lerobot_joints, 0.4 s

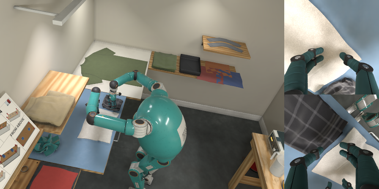R joints 86 56 -53 118 81 -98 -64, 443 -124 855, 4 4 -100, -79 62 0, 41, tips 0 -30 146, 12 28 146, -12 28 146. L joints 107 36 -73 85 -96 90 36, 536 16 852, 6 5 -100, 81 -58 2, 41, tips 0 29 146, 12 -29 147, -12 -28 147. Torso joints 403. Base. Camera -162 1332 2351, 18 -75 -64, -93 -33 13
{"right_j1.pos": 85.9, "right_j2.pos": 56.3, "right_j3.pos": -53.0, "right_j4.pos": 118.1, "right_j5.pos": 81.2, "right_j6.pos": -97.6, "right_j7.pos": -64.4, "right_grip.pos": 33, "right_thumb_x.pos": 0.0, "right_thumb_y.pos": -29.9, "right_thumb_z.pos": 145.8, "right_index_x.pos": 11.5, "right_index_y.pos": 28.2, "right_index_z.pos": 146.1, "right_middle_x.pos": -11.5, "right_middle_y.pos": 28.3, "right_middle_z.pos": 146.1, "left_j1.pos": 107.1, "left_j2.pos": 35.9, "left_j3.pos": -73.4, "left_j4.pos": 84.6, "left_j5.pos": -96.1, "left_j6.pos": 90.5, "left_j7.pos": 36.2, "left_grip.pos": 32, "left_thumb_x.pos": 0.0, "left_thumb_y.pos": 29.4, "left_thumb_z.pos": 145.6, "left_index_x.pos": 11.5, "left_index_y.pos": -28.5, "left_index_z.pos": 146.6, "left_middle_x.pos": -11.5, "left_middle_y.pos": -28.5, "left_middle_z.pos": 146.5, "t1.pos": 402.7, "forward.pos": 0.0, "left.pos": 0.0, "turn_left.pos": 0.0}

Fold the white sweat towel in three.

{"right_j1.pos": 84.4, "right_j2.pos": 55.9, "right_j3.pos": -51.8, "right_j4.pos": 122.3, "right_j5.pos": 80.7, "right_j6.pos": -97.7, "right_j7.pos": -47.0, "right_grip.pos": 33, "right_thumb_x.pos": 0.0, "right_thumb_y.pos": -29.9, "right_thumb_z.pos": 145.8, "right_index_x.pos": 11.5, "right_index_y.pos": 28.6, "right_index_z.pos": 146.2, "right_middle_x.pos": -11.5, "right_middle_y.pos": 28.6, "right_middle_z.pos": 146.2, "left_j1.pos": 109.4, "left_j2.pos": 30.0, "left_j3.pos": -74.6, "left_j4.pos": 77.0, "left_j5.pos": -96.0, "left_j6.pos": 91.0, "left_j7.pos": 20.8, "left_grip.pos": 32, "left_thumb_x.pos": 0.0, "left_thumb_y.pos": 30.2, "left_thumb_z.pos": 145.7, "left_index_x.pos": 11.5, "left_index_y.pos": -28.4, "left_index_z.pos": 146.7, "left_middle_x.pos": -11.5, "left_middle_y.pos": -28.7, "left_middle_z.pos": 146.6, "t1.pos": 402.7, "forward.pos": -0.2, "left.pos": 0.1, "turn_left.pos": 0.0}
